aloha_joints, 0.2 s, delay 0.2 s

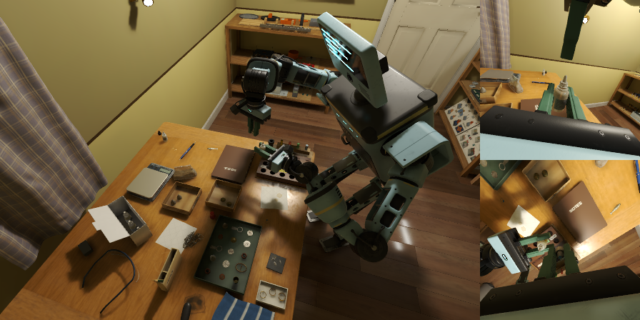R joints 146 6 -85 62 105 -106 25, 576 -23 244, 0 -1 -100, 55 -83 1, 16. L joints 82 35 -50 122 33 -30 26, 557 3 176, 59 -81 -1, -81 -59 -2, 23. Torso joints 265. Base. Camera 806 665 843, -17 -67 -72, -97 25 0
[1.431, 0.613, -0.880, 2.134, 0.582, -0.519, 0.455, 0.21, 2.557, 0.108, -1.487, 1.080, 1.836, -1.848, 0.440, 0.14, 0.265, 0.000, 0.000, 0.000]

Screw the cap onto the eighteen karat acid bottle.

[1.433, 0.613, -0.880, 2.134, 0.583, -0.521, 0.455, 0.19, 2.569, 0.012, -1.468, 1.051, 1.849, -1.848, 0.479, 0.10, 0.264, 0.000, 0.000, 0.000]
